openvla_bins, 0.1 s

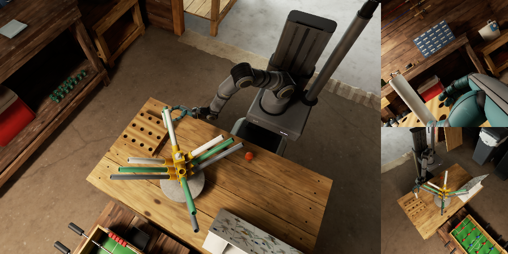R -100 -57 1296, -84 53 -8, -51 -74 44, 35, tips 13 15 104, 18 63 106, 3 63 105. Base. Camera 1918, -3 -50 -87

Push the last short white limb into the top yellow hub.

123 132 127 128 128 128 110 128 128 128 128 128 128 128 128 128 128 128 128
